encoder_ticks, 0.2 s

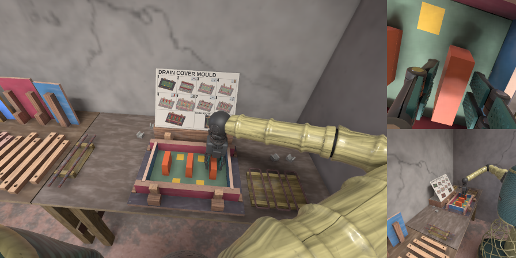R joints 110 83 54 127 -98 -75 62, 523 -440 849, 0 0 -100, -31 -95 0, 45. Torso joints 649. Base. Camera 66 -222 1492, 72 -19 -67, -23 -97 3
3294,2992,2662,3487,934,1192,2750,45,649,0,0,2048

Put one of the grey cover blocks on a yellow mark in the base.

3324,3005,2677,3494,959,1154,2748,47,649,0,0,2048
